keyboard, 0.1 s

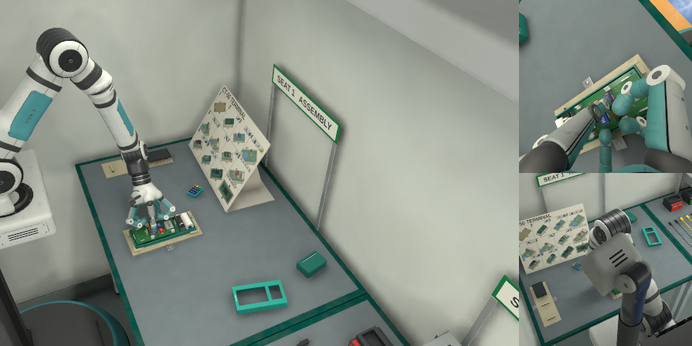R -261 1136 1056, 27 82 -50, -38 57 73, 22, tips 0 2 146, 26 -9 108, 16 22 108, -16 22 108, -26 -8 108. Base. Camera 1182, 5 64 77, 100 -7 0

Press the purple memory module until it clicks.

> r1
